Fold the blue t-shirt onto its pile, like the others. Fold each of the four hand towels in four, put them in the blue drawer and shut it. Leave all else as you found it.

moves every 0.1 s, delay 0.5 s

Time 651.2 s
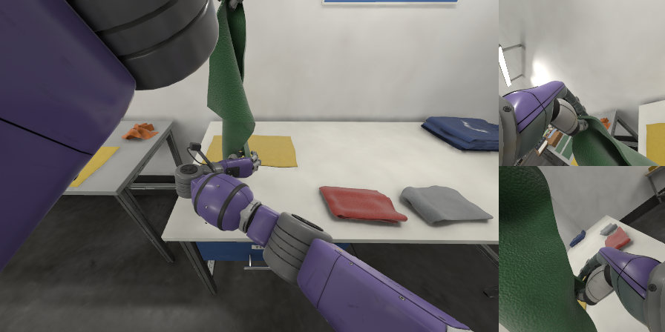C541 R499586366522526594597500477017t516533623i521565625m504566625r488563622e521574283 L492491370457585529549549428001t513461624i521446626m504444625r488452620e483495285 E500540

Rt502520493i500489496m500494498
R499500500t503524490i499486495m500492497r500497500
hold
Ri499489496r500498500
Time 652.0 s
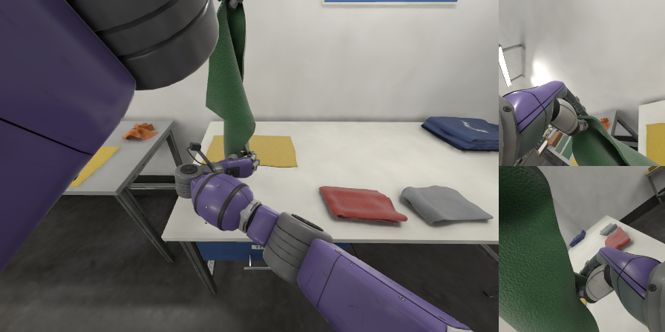C541 R499586366522526594597500477000t516542621i521557624m504558623r488557622e521574283 L492491370457585529549549428001t513461624i521446626m504444625r488452620e483495285 E500540

Rt501520491r500498500
Ri499485495m500494498
Rt502521490i499485494r500498500
Ri499485494m500493497
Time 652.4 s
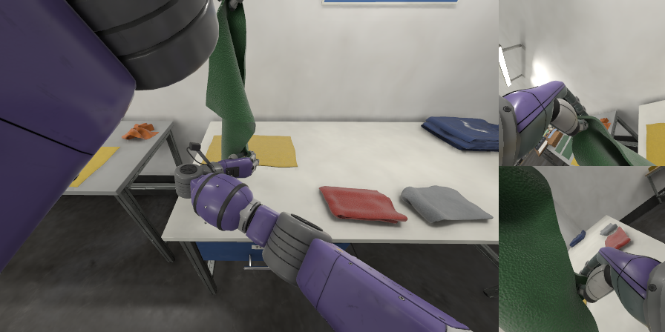C541 R499586366522526594597500477000t517542622i521557624m504557624r488555622e521574283 L492491370457585529549549428001t513461624i521446626m504444625r488452620e483495285 E500540

Ri498485494
Rr500499500
hold
Rt502522490i500484494
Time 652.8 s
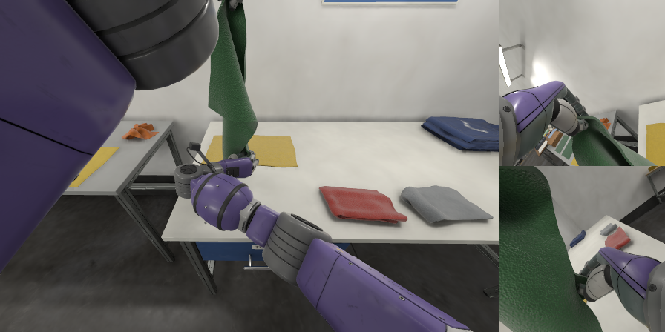C541 R499586366522526594597500477000t517542622i521556625m504556624r488553622e521574283 L492491370457585529549549428001t513461624i521446626m504444625r488452620e483495285 E500540

hold
hold
Rm501493497r500499500
Rt501523489i498484493
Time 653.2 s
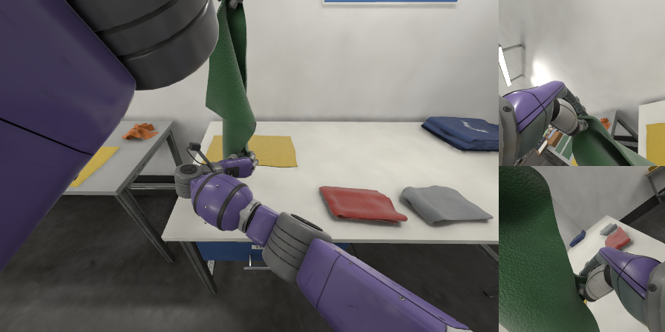C541 R499586366522526594597500477000t516542622i520556625m504555624r488552622e521574283 L492491370457585529549549428001t513461624i521446626m504444625r488452620e483495285 E500540

hold
hold
hold
hold
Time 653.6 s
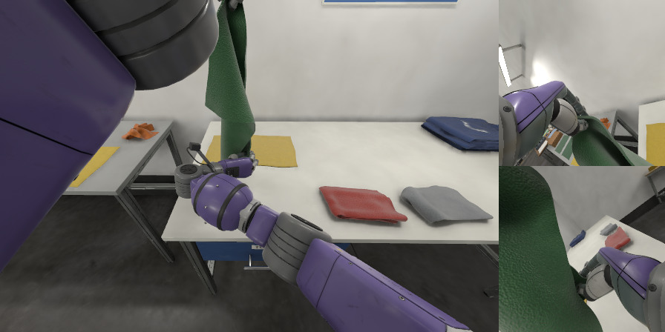C541 R499586366522526594597500477000t517542623i522556625m504555624r488551622e521574283 L492491370457585529549549428001t513461624i521446626m504444625r488452620e483495285 E500540

hold
hold
hold
hold
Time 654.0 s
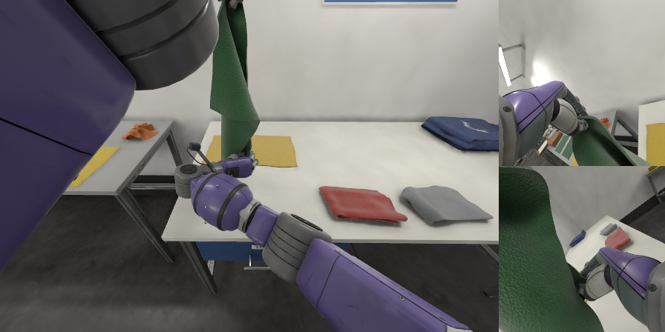C541 R499586366522526594597500477000t517542623i521556625m504555624r488551622e521574283 L492491370457585529549549428001t513461624i521446626m504444625r488452620e483495285 E500540

hold
hold
hold
hold
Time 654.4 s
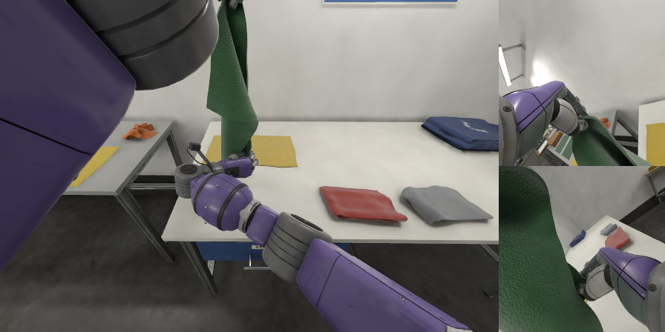C541 R499586366522526594597500477000t517542623i521556625m504555624r488551622e521574283 L492491370457585529549549428001t513461624i521446626m504444625r488452620e483495285 E500540

hold
hold
hold
hold
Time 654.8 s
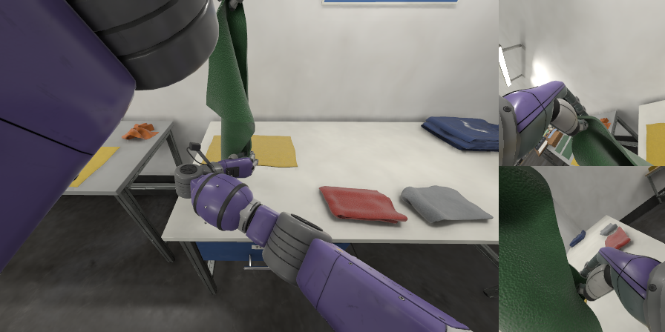C541 R499586366522526594597500477000t517542623i521556625m504555624r488551622e521574283 L492491370457585529549549428001t513461624i521446626m504444625r488452620e483495285 E500540

hold
hold
hold
hold
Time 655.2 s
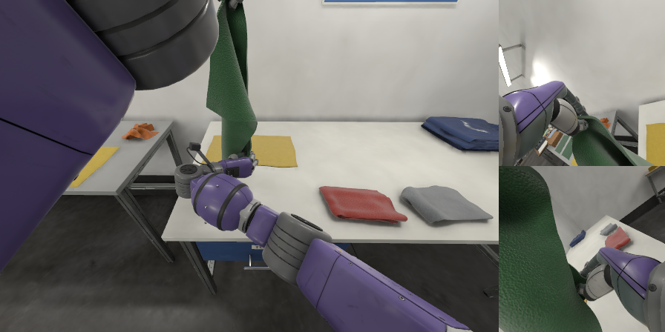C541 R499586366522526594597500477000t517542623i521556625m504555624r488551622e521574283 L492491370457585529549549428001t513461624i521446626m504444625r488452620e483495285 E500540

hold
hold
hold
hold
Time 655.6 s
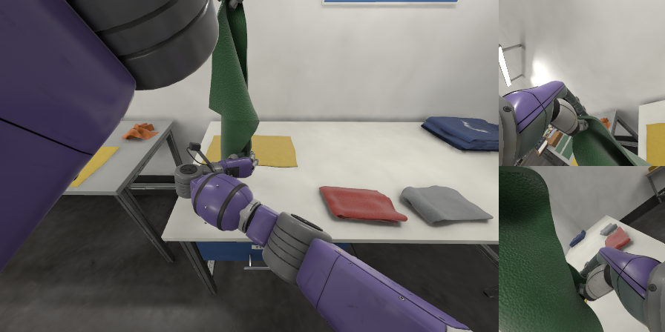C541 R499586366522526594597500477000t517542623i521556625m504555624r488551622e521574283 L492491370457585529549549428001t513461624i521446626m504444625r488452620e483495285 E500540

hold
hold
hold
hold
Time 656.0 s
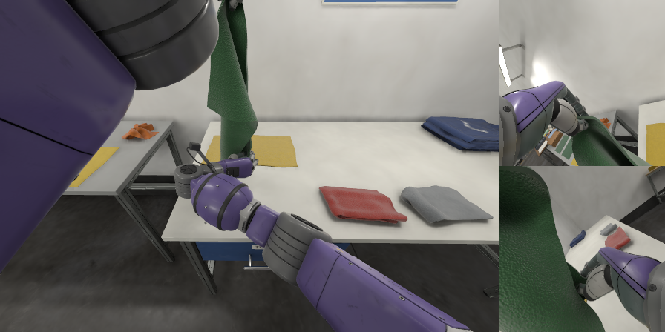C541 R499586366522526594597500477000t517542623i521556625m504555624r488551622e521574283 L492491370457585529549549428001t513461624i521446626m504444625r488452620e483495285 E500540

R504496500499499498500 L497501500500501500500
R508492499498497496500e519503506 L493502499500503499500
R511491499497495495500e527501510 L490502499501504499500e462494510
R512491500497495494500e529499510 L489502498501504499500
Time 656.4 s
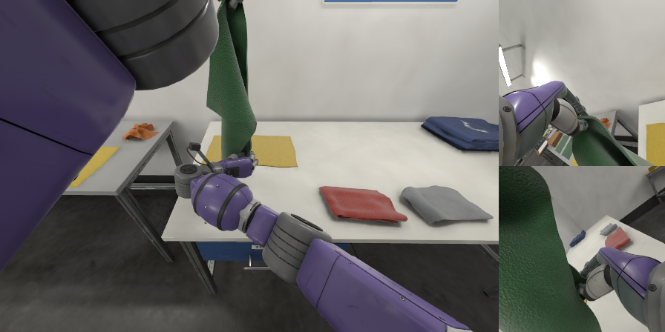C541 R499586366522526594597500477000t517542623i521556625m504555624r488551622e521574283 L492491370457585529549549428001t513461624i521446626m504444625r488452620e483495285 E500540

R514490499497494494500e528499508 L489501497500505499500
R514490499496494493500 L489502498500505498500
R514488499496494492500 L488502499501505498500
R515488499495493492500e525506500 L488503498501506499500
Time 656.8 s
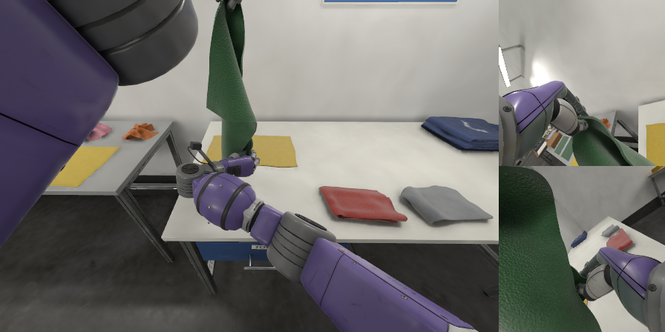C540 R500584366521527594598497479000t517542623i521556625m504555624r488551622e524575284 L491491370457585530547550427001t513461624i521446626m504444625r488452620e476494287 E500540

R516487500495493492500e525510497 L487501498501506499500
R517488499496493492500e524509496 L487500498501506499500
R518488499496492491500e526507496 L486501498501506498500
R518487499495492491500 L486501497501507498500
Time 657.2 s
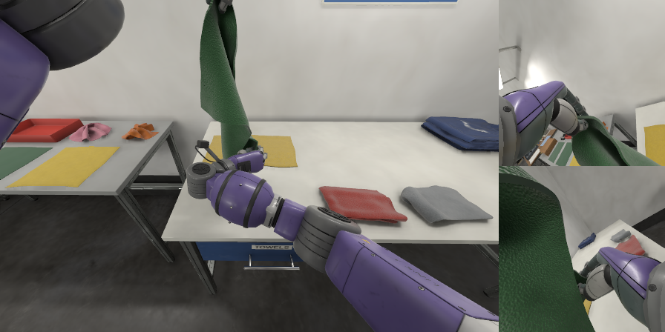C540 R506580366515530594598485489000t517542623i521556625m504554624r488551622e539575288 L486492369461585535542550425001t513461624i521446626m504444625r488452620e459493290 E500540

R518487499495492490500 L485502498501507499500
R518484499495492490500e528497498 L485502498501507499500
R518484500495491490500e527500495 L485503498501507498500
R518483500495491490500 L485504497501507498500
